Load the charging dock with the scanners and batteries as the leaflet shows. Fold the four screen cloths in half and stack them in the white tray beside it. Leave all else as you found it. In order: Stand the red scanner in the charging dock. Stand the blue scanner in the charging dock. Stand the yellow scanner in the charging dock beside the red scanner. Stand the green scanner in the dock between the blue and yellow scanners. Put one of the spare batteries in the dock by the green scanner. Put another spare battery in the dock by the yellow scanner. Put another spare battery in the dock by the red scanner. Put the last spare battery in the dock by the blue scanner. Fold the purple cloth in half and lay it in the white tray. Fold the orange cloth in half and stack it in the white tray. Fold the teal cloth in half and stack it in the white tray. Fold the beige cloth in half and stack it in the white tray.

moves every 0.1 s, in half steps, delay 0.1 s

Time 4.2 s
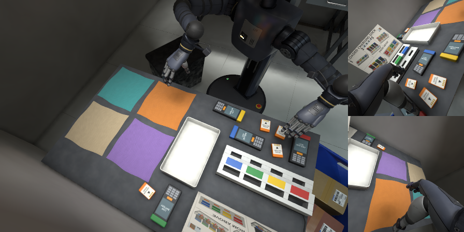C561 R495673398500600500419500442096t515488623i521606624m504606625r487607622l472604602e502646490 L618685340500600500581500558096t515512623i521394624m504394625r487393622l472396602e690691379

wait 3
Re497496501 Le503498504
Re496494503 Le503496506
R499502502e496492503 Le504494509
Re496492503 L499502502e503494511
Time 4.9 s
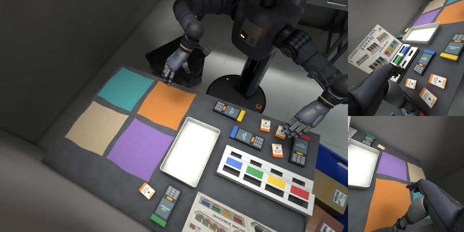C561 R495673398500600500419500442096t515488623i521606624m504606625r487607622l472604602e501645490 L618685340500600500581500558096t515512623i521394624m504394625r487393622l472396602e690690379

Re495488502 Le503492511
Re495486502 Le504490514
Re495486502 Le506488515
Re495484502 Le507486517
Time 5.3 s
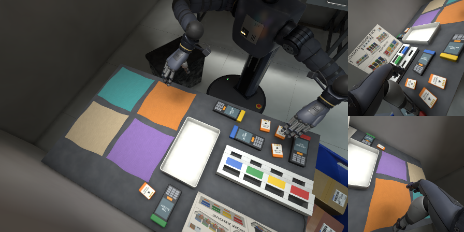C561 R495673398500600500419500442096t515488623i521606624m504606625r487607622l472604602e500643491 L617685341500600500581500558096t515512623i521394624m504394625r487393622l472396602e691689381

Re494482503 L500502500e506486519
Re494480503 Le506484519
Re495482502 Le507482520
Re495482502 Le506480522
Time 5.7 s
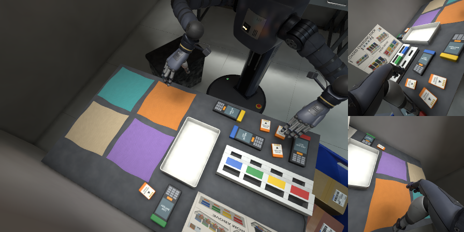C561 R495673398500600500419500442096t515488623i521606624m504606625r487607622l472604602e499639491 L617686341500600500581500558096t515512623i521394624m504394625r487393622l472396602e692685385

R500500500e496478503 Le506478522
Re496478503 Le505478521
Re496480503 Le505478521
Re496480503 Le505478521
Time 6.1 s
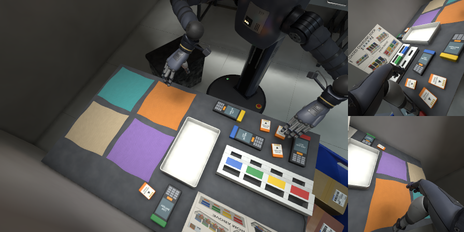C561 R495673398500600500419500442096t515488623i521606624m504606625r487607622l472604602e498635492 L618686340500600500581500558096t515512623i521394624m504394625r487393622l472396602e694681389

Re497480501 Le505476521
Re497480501 Le505476521
Re499480502 Le503474520
Re499480502 Le503474520
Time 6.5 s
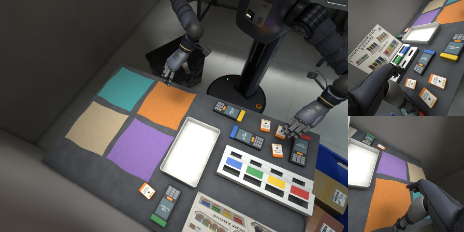C561 R495673398500600500419500442096t515488623i521606624m504606625r487607622l472604602e498631492 L618686341500600500581500558096t515512623i521394624m504394625r487393622l472396602e694675394

Re499480502 Le503474520
Re499480502 Le503474520
Re500480500 L500498500e502472517
Re500480500 Le502472517
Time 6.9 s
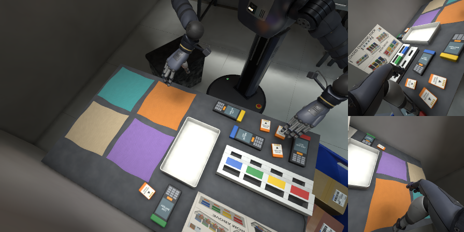C561 R495673398500600500419500442096t515488623i521606624m504606625r487607622l472604602e497626492 L618686341500600500581500558096t515512623i521394624m504394625r487393622l472396602e695670398

R500498500e500480500 Le502472517
Re500480500 Le500472516
Re500484500 Le500478513
Re500488500 Le499484511
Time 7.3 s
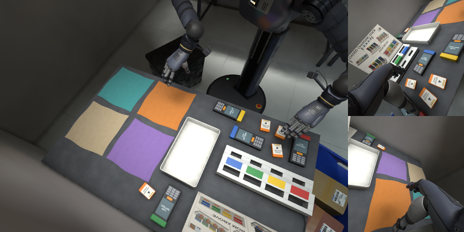C561 R495673398500600500419500442096t515488623i521606624m504606625r487607622l472604602e498622492 L618686340500600500581500558096t515512623i521394624m504394625r487393622l472396602e695664401

Re500490500 Le501488507
Re500492500 Le500488504
R500498500 L500498500
hold
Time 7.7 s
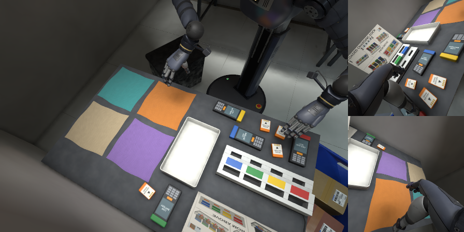C561 R495673398500600500419500442096t515488623i521606624m504606625r487607622l472604602e498620492 L618686341500600500581500558096t515512623i521394624m504394625r487393622l472396602e695661403

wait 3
Lr500502501
Li501500500m501500500r500525500l501510505
Li502500500m502500500r501555484l504540505
Lr502560458l507562484
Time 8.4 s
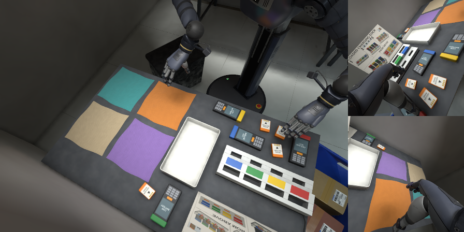C561 R495673398500600500419500442096t515488623i521606624m504606625r487607622l472604602e498620492 L618686341500600500581500558096t515512623i521394624m504394625r487399623l472397603e695660403

Li502500500r502539446l506553457
Ll503526456
Ll500503472
Lr501500496l500499493
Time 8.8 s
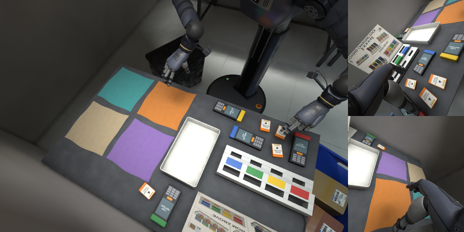C561 R495673398500600500419500442096t515488623i521606624m504606625r487607622l472604602e498620492 L618685340500600500581500558096t515512623i524395624m506394625r490460571l479463570e695660403

L502500501500502500500t500496501i500507501m500505500l501499496
L506502497497510501500r500500499
L513506493494518499500t500496501m500505500
L518510492491524500500t500497501m500501500l500500499
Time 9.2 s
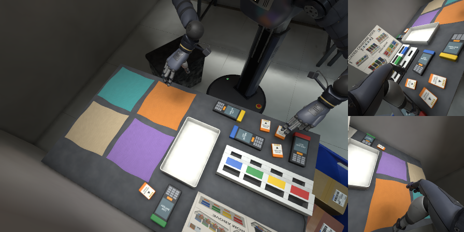C561 R495673398500600500419500442096t515488623i521606624m504606625r487607622l472604602e498620492 L618686340500600499583500556096t515509624i524401625m506398625r490460567l479461561e695660403

L521512491489530499500t500490502i500504501m500504500r500500499l500500499
L522512489489532499500t500497500i500501500m500501500r501500500
L522512489489532499500t500492502i500504501m500505501r500500499l500500499
L523512492489532499500t500485501i499507501m500508500r500500497l500500497
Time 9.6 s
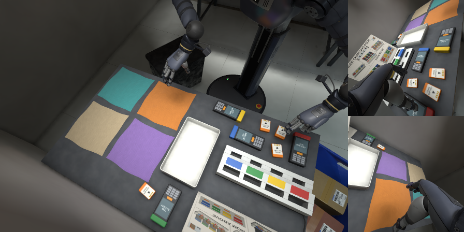C561 R495673398500600500419500442096t515488623i521606624m504606625r487607622l472604602e498620492 L622688338500600492593503538085t515502626i524404626m506401625r490460566l479461559e697659405

L524512490488532500500t500502499i500498500m501500500r500500501l500500501
L522512489488532500500t500507498l500500501
L522514489489530499500r500500502
L522514489489530499500i500498499m500499500
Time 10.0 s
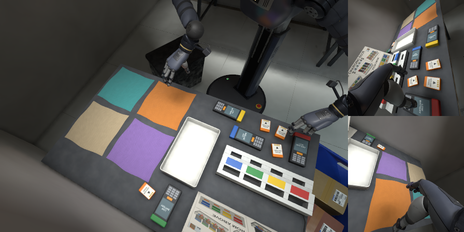C561 R495673398500600500419500442096t515488623i521606624m504606625r487607622l472604602e498620492 L627691335497599484599505514082t515500625i524404626m507403626r491460566l479461559e698659406

L524512490489532499500
L522512489489532499500
L522512489489532499500e500488491
L522512489489532499500
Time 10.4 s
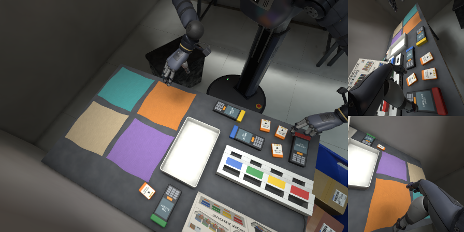C561 R495673398500600500419500442096t515488623i521606624m504606625r487607622l472604602e498620492 L632694333493597477599505491088t515505625i524402625m507402626r490460566l478461559e698658405

L524512490489532499500
L524514490489532499500
L522512489489530499500
L516508491491524500500
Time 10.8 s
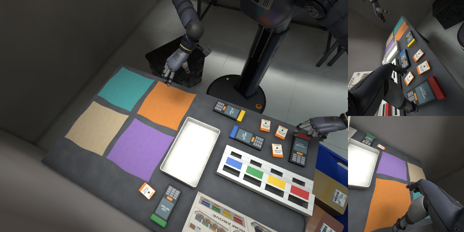C561 R495673398500600500419500442096t515488623i521606624m504606625r487607622l472604602e498619492 L636696330488595472595502468088t515505625i524402625m507402626r490460566l478461559e698656402

L512506495494516499500
L505502498
hold
L500500500500500500500
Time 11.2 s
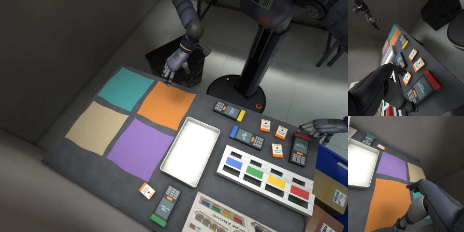C561 R495673398500600500419500442096t515488623i521606624m504606625r487607622l472604602e498619492 L639698329485594469590500456088t515505625i524402625m507402626r490460566l478461559e697656401

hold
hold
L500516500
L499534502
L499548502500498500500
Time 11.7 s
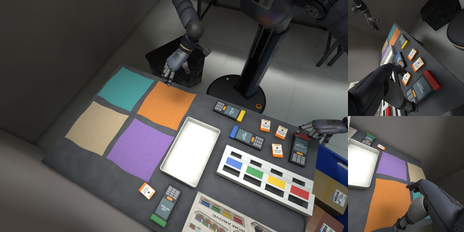C561 R495673398500600500419500442096t515488623i521606624m504606625r487607622l472604602e498619492 L639700329485594469590500456088t515505625i524402625m507402626r490460566l478461559e697656401

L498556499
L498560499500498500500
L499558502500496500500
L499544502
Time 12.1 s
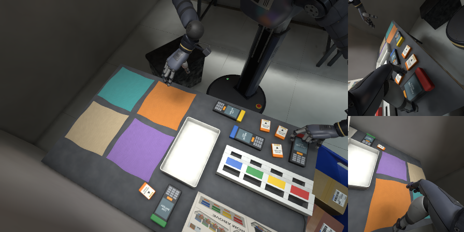C561 R495673398500600500419500442096t515488623i521606624m504606625r487607622l472604602e498619492 L639712329485594469590500457088t515505625i524402625m507402626r490460566l478461559e694660402

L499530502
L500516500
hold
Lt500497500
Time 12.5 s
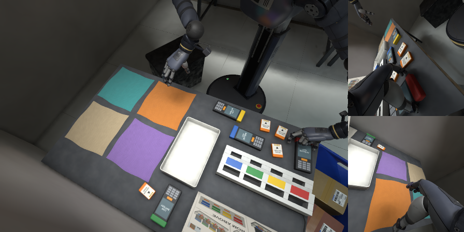C561 R495673398500600500419500442096t515488623i521606624m504606625r487607622l472604602e498619492 L639718329485594469591500458090t515507624i524402625m507402626r490460566l478461559e693662403

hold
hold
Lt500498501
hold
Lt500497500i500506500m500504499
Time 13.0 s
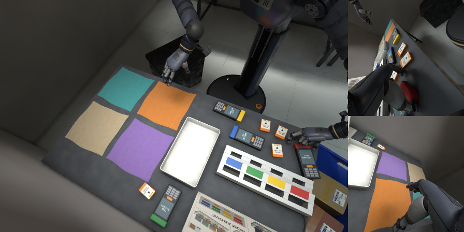C561 R495673398500600500419500442096t515488623i521606624m504606625r487607622l472604602e498619492 L639718329485594469591500458089t515505624i524402625m507402626r490460566l478461559e693662403

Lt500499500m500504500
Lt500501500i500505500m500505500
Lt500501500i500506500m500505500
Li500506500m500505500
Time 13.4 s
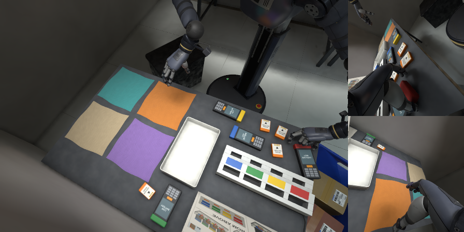C561 R495673398500600500419500442096t515488623i521606624m504606625r487607622l472604602e498619492 L639718329485594469591500458083t515505624i524408625m507406625r490460566l478461559e693662403

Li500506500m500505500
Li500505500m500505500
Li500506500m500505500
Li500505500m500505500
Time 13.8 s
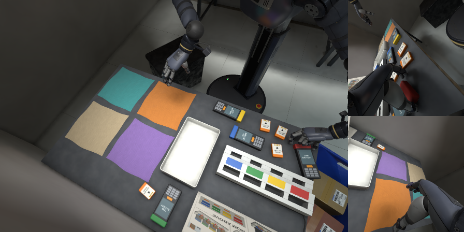C561 R495673398500600500419500442096t515488623i521606624m504606625r487607622l472604602e498619492 L639718329485594469591500458077t515505624i524415625m506412625r490460566l478461559e693662403

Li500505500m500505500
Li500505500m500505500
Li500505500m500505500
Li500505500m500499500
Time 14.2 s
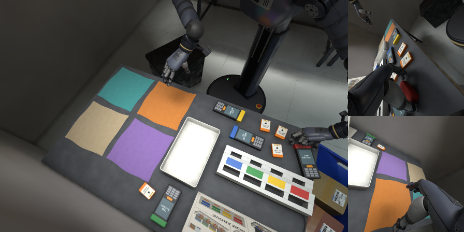C561 R495673398500600500419500442096t515488623i521606624m504606625r487607622l472604602e498619492 L638718329485594469591500458071t515505624i524421625m506417625r490460566l478461559e693662403

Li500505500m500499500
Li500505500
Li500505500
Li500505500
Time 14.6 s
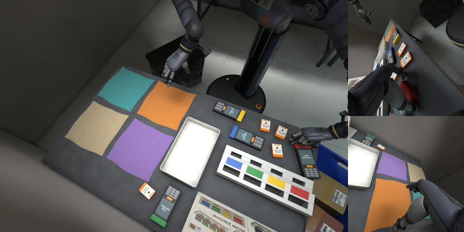C561 R495673398500600500419500442096t515488623i521606624m504606625r487607622l472604602e498619492 L639718329485594469591500458069t515505624i523427625m507417625r490460566l478461559e693662403

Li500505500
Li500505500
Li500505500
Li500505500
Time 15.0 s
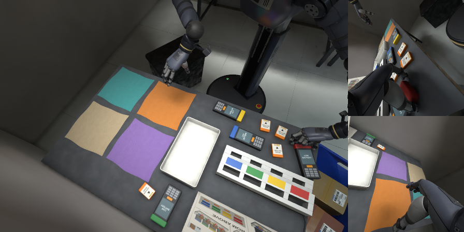C561 R495673398500600500419500442096t515488623i521606624m504606625r487607622l472604602e498619492 L639718329485594469591500458066t515505624i524433625m507417625r490460566l478461559e693662403

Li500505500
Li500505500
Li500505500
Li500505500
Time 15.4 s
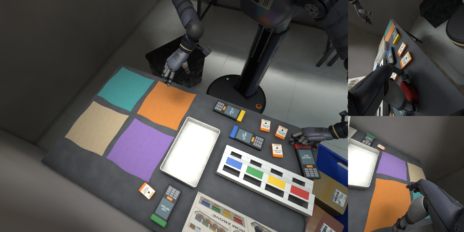C561 R495673398500600500419500442096t515488623i521606624m504606625r487607622l472604602e498619492 L639718329485594469591500458063t515505624i524440625m507417625r490460566l478461559e693662403

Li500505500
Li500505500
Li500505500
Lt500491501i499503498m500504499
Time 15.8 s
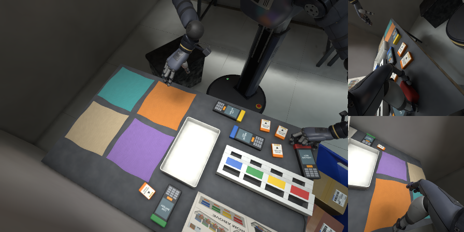C561 R495673398500600500419500442096t515488623i521606624m504606625r487607622l472604602e498619492 L639718329485594469591500458060t515505624i524445626m507417625r490460566l478461559e693662403

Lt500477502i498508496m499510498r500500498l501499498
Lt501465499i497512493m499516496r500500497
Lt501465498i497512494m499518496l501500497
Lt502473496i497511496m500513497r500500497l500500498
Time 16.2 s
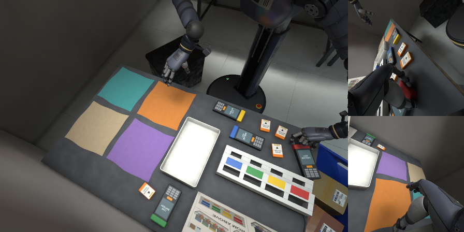C561 R495673398500600500419500442096t515488623i521606624m504606625r487607622l472604602e498619492 L639718329485594469591500458038t515490626i522452623m506424624r490460564l479460558e693662403

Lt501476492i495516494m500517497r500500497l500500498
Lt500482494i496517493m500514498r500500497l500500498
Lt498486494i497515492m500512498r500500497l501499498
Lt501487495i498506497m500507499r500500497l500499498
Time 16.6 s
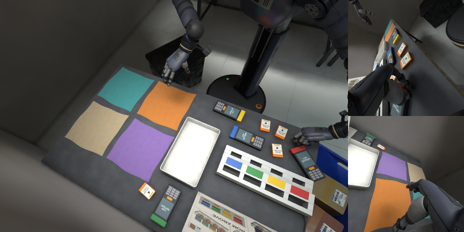C561 R495673398500600500419500442096t515488623i521606624m504606625r487607622l472604602e498619492 L639718329485594469591500458000t517467622i521460621m506443620r490460561l479460555e693662403

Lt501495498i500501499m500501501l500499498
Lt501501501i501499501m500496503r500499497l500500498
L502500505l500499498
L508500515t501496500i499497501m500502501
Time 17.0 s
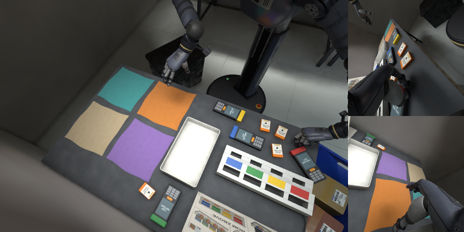C561 R495673398500600500419500442096t515488623i521606624m504606625r487607622l472604602e498619492 L639718329485594469591500458000t515468622i522459622m506447621r491460558l479459553e693662403

L510504519t501491498i499499500m500505499r499499499l500499499e515494518
L508508518t500497502i501491503m500501502r499501510l500502508e510498515
L505510512t500499502m500500503
L502506505t500498502m500500503
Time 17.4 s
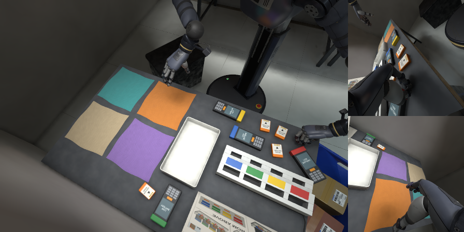C561 R495673398500600500419500442096t515488623i521606624m504606625r487607622l472604602e498619492 L640719332485594469591500458000t515466622i522455624m506448623r490459558l478459553e695662406

Lt500495501m500503501
Lt500494500
Lt500493500
Lt501493498i501499501m500503499r500500499
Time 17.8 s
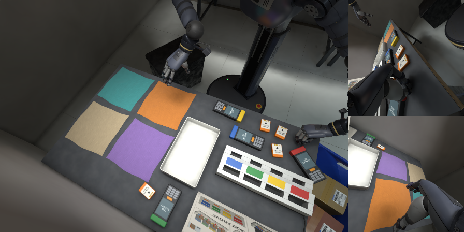C561 R495673398500600500419500442096t515488623i521606624m504606625r487607622l472604602e498619492 L640719332485594469591500458000t515463625i522453624m506449626r490460566l478461559e695662406

Lr500499498l501500498
L500500500500500500500t501494498m500502499r500500497
Lr500500497l501500497
Li500499500r500500497
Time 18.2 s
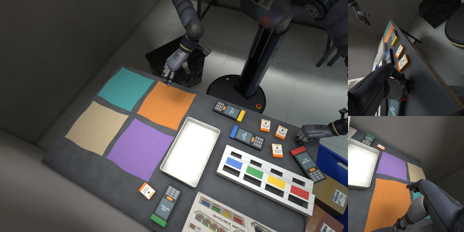C561 R495673398500600500419500442096t515488623i521606624m504606625r487607622l472604602e498619492 L640719332485594469591500458000t515461625i523453625m506451625r490460565l479460558e695662406

Lr500499498l500500498
Lr500499498
Lr500499499
hold
hold
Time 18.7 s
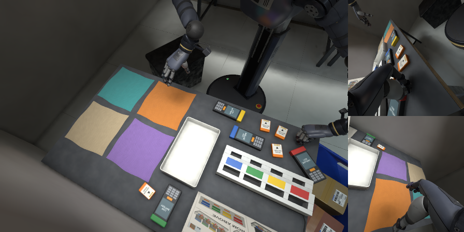C561 R495673398500600500419500442096t515488623i521606624m504606625r487607622l472604602e498619492 L640719332485594469591500458000t514461624i523453624m506451625r490459561l479460555e695662406

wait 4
Lt501495498i501498500
hold
hold
hold
L500504500
L500508500
hold
Lr500500499l500499499
hold
Lt501494498
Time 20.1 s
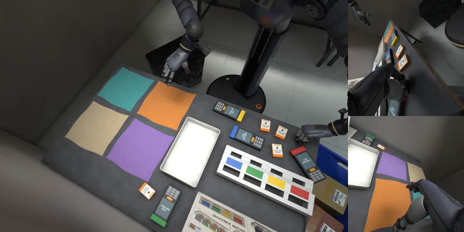C561 R495673399500600500419500442096t515488623i521606624m504606625r487607622l472604602e498619492 L640719332485594469591500458000t514462624i523454624m506451625r490459561l478460555e695662406

L502504501t500495499i502494502m500500499
L502482501t500506501i504485503m501489502r500500501l501500501
L500458500500498500500t500527502i506465505m501474503r500500504l500500502
L499444497502492501500t500541500i501454501m500457501r500501505
L498446499504482500500t500535499i500462498r500501504l500500502
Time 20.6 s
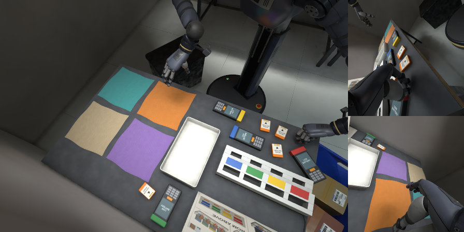C561 R495673398500600500419500442096t515488623i521606624m504606625r487607622l472604602e498619492 L640715332485594469591500458013t514468626i526442628m507440627r490459562l479460555e696661406

L497456494505474498500i498479497m499478498r500500502l500500502
L498468487505470498500t501507499i498490497m499492498r500500501
L496476482506468501500i498492497
L495480477506466501500i499492497l500501501
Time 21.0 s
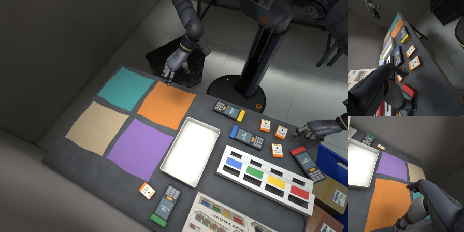C561 R495673398500600500419500442096t515488623i521606624m504606625r487607622l472604602e498619492 L640705331491595470597501475081t514502625i525409628m506405626r490460566l478460558e698659407

L493482471507466499500i500493497m500499500
L493484467505466498500i501494498l501501501
L493486462505466498500i501495498
L493488458507466499500i501495498
